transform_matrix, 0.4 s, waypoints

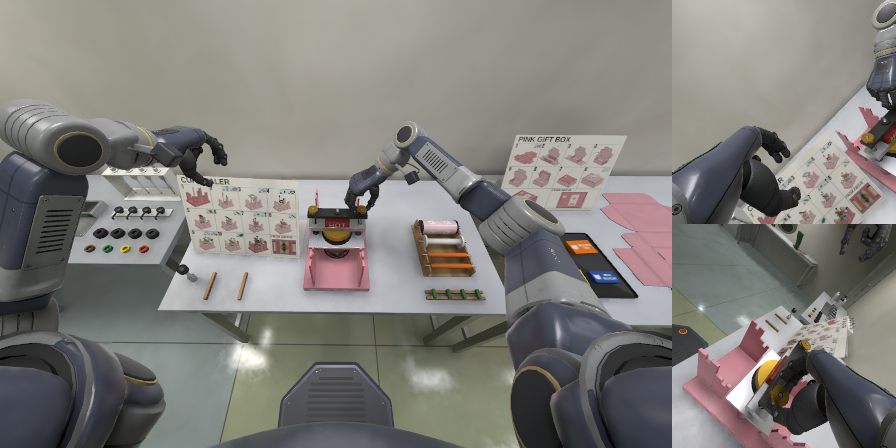R 571 -77 995, -5 -1 -100, -16 99 0, 21, tips 14 28 124, 24 65 126, 6 64 125, -10 40 64, -22 39 59. L 503 271 1193, 25 -7 -97, -93 25 -26, 42, tips 16 -18 124, 24 -75 125, 6 -76 125, -10 -40 66, -21 -39 60. Base. Head 0 52. Camera 110 2 1510, 61 0 -79, 0 -100 0
right matrix: -0.986 -0.161 -0.051 0.571 -0.160 0.987 -0.010 -0.077 0.051 -0.002 -0.999 0.995; gripper: 0.021; thumb: 0.014 0.028 0.124; index: 0.024 0.065 0.126; middle: 0.006 0.064 0.125; ring: -0.010 0.040 0.064; little: -0.022 0.039 0.059
left matrix: -0.257 -0.934 0.249 0.503 -0.967 0.247 -0.070 0.271 0.004 -0.259 -0.966 1.193; gripper: 0.042; thumb: 0.016 -0.018 0.124; index: 0.024 -0.075 0.125; middle: 0.006 -0.076 0.125; ring: -0.010 -0.040 0.066; little: -0.021 -0.039 0.060
base: 0.000 0.000 0.000
head: 0.000 0.908

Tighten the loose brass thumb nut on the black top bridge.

right matrix: -0.848 0.529 -0.039 0.571 0.528 0.849 0.021 -0.079 0.044 -0.003 -0.999 0.995; gripper: 0.005; thumb: 0.018 0.058 0.113; index: 0.022 0.049 0.120; middle: 0.005 0.050 0.119; ring: -0.010 0.040 0.060; little: -0.020 0.040 0.055
left matrix: -0.256 -0.934 0.249 0.503 -0.967 0.247 -0.069 0.270 0.003 -0.259 -0.966 1.193; thumb: 0.015 -0.018 0.124; middle: 0.006 -0.075 0.125
head: -0.003 0.906
